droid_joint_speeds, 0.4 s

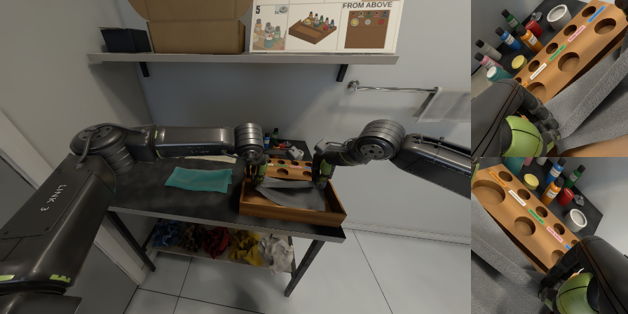R joints 99 54 -88 108 76 -72 47, 514 -197 87, -7 3 -100, 98 19 -6, 0, tips 15 42 123, 17 56 126, 4 54 125, -13 49 122, -27 50 109. L joints 100 20 -93 98 -111 74 -109, 509 -17 67, -7 -3 -100, -97 22 6, 0, tips 16 -43 123, 18 -57 126, 3 -55 125, -12 -49 122, -28 -51 109. Torso joints 239. Base. Head 8 35. Camera 109 11 445, 81 11 -58, 14 -99 0

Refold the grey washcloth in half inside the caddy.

[-0.05, 0.05, -0.02, 0.16, 0.07, -0.10, 0.07, 1.00, 0.000, 0.000, 0.000, 0.000, 0.000, 0.000, 0.000, 0.000, 0.000, 0.000, 0.000, 0.000, 0.000, 0.000, 0.000, -0.03, 0.00, 0.00, 0.11, 0.12, 0.09, 0.06, 1.00, 0.000, 0.000, 0.000, 0.000, 0.000, 0.000, 0.000, 0.000, 0.000, 0.000, 0.000, 0.000, 0.000, 0.000, 0.000, 0.000, 0.000, 0.000, 0.000, 0.00, 0.00]
